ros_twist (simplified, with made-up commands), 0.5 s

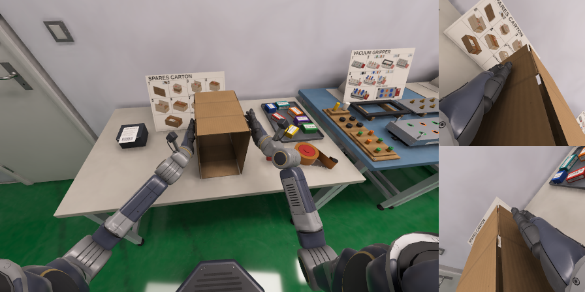R 600 -94 976, 44 90 -4, 88 -44 -16, 30, tips 56 104 74, 27 144 97, 4 153 102, -18 145 98, -40 123 85. L 598 15 939, 48 -87 -7, -86 -49 15, 29, tips 55 -104 74, 27 -144 97, 4 -153 102, -17 -145 97, -40 -123 85. Base. Head -3 47. Camera 113 -4 1373, 68 -4 -73, -5 -100 0

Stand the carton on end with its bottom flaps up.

right_twist: {linear: {x: -0.001, y: 0.010, z: -0.101}, angular: {x: -0.03, y: -0.44, z: 0.00}}
right_gripper: {position: 0.029}
right_thumb: {thumb_x: 0.000, thumb_y: 0.000, thumb_z: 0.000}
right_index: {index_x: 0.000, index_y: 0.000, index_z: 0.000}
right_middle: {middle_x: 0.000, middle_y: 0.000, middle_z: 0.000}
right_ring: {ring_x: 0.000, ring_y: 0.000, ring_z: 0.000}
right_little: {little_x: 0.000, little_y: 0.000, little_z: 0.000}
left_twist: {linear: {x: -0.001, y: -0.005, z: -0.057}, angular: {x: 0.02, y: -0.45, z: -0.02}}
left_gripper: {position: 0.026}
left_thumb: {thumb_x: 0.000, thumb_y: 0.000, thumb_z: 0.000}
left_index: {index_x: 0.000, index_y: 0.000, index_z: 0.000}
left_middle: {middle_x: 0.001, middle_y: 0.008, middle_z: 0.008}
left_ring: {ring_x: 0.000, ring_y: 0.000, ring_z: 0.000}
left_little: {little_x: 0.000, little_y: 0.000, little_z: 0.000}
cmd_vel: {linear: {x: 0.000, y: 0.000}, angular: {z: 0.000}}
head: {pan: 0.00, tilt: 0.00}
